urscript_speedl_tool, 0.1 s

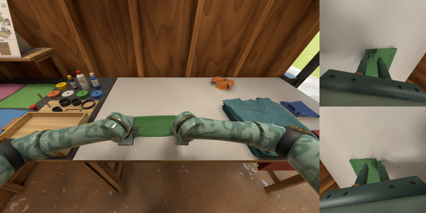R 84 455 311, 1 86 50, -2 50 -86, 28. L -126 456 311, 3 86 50, 1 -50 86, 27. Base. Head 0 43. Camera 1308, 0 68 73, 100 0 0

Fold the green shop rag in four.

speedl(in_tool([0.001, 0.046, -0.037, -0.29, -0.01, 0.00]), a=5) # right
rq_move(191) # right
speedl(in_tool([-0.003, -0.046, -0.037, 0.28, -0.01, -0.02]), a=5) # left
rq_move(192) # left
set_base([0.000, 0.000, 0.00])
set_head([0.00, 0.00])
